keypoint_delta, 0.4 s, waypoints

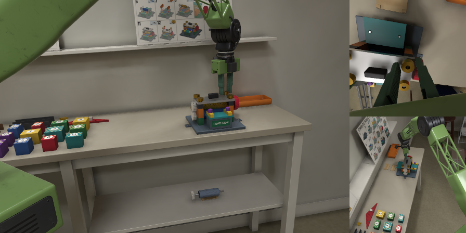R 191 271 1069, 0 100 0, 83 0 56, 31. Base. Camera 382, -2 32 95, 100 5 0

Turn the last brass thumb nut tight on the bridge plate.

R501500499524500482473500522 B500500500
